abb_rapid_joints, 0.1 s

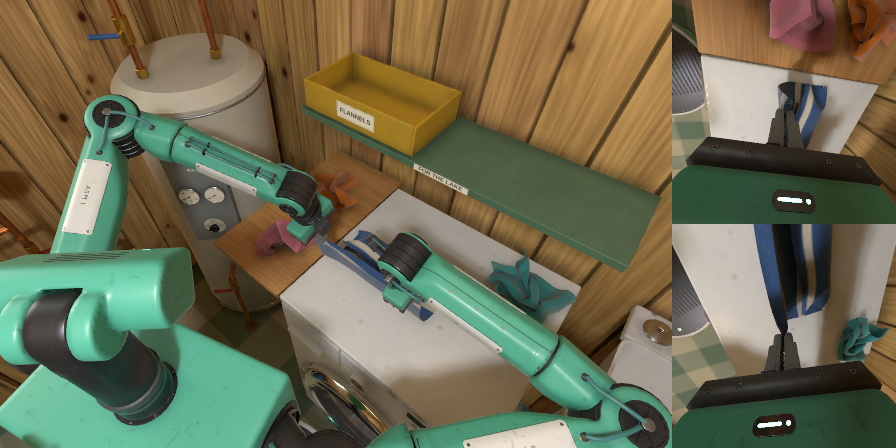R joints 93 60 -80 134 -97 99 -1, 464 -256 167, 28 -9 -96, 92 -27 29, 3. L joints 118 19 -111 110 95 -66 -18, 543 -2 161, 29 -8 -95, 92 -27 30, 3. Torso joints 586. Base. Camera 11 -306 899, 59 29 -75, 41 -91 -3
T_ROB_R: MoveAbsJ [92.9,59.7,-79.6,133.9,-97.2,98.6,-1.3], vmax, fine, tool0;
T_ROB_R: g_MoveTo 3.1;
T_ROB_L: MoveAbsJ [118.1,19.0,-111.2,109.8,94.5,-65.6,-17.8], vmax, fine, tool0;
T_ROB_L: g_MoveTo 2.6;
Set_torso [586.4];
Set_base [0.0,0.0,0.0];

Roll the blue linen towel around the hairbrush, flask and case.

T_ROB_R: MoveAbsJ [93.7,59.3,-79.8,131.5,-100.9,98.4,-3.8], vmax, fine, tool0;
T_ROB_R: g_MoveTo 5.8;
T_ROB_L: MoveAbsJ [118.4,18.2,-111.3,107.3,91.8,-64.3,-18.1], vmax, fine, tool0;
T_ROB_L: g_MoveTo 0.0;
Set_base [0.1,0.1,0.0];
